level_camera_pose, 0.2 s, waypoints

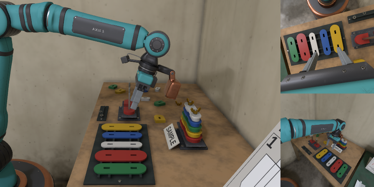R -12 319 820, -33 95 -1, -4 -1 100, 63. Camera 465, 1 33 94, 100 -3 0
R497580455467595499496499600063

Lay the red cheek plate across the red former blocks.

R499588437468595499496499600063
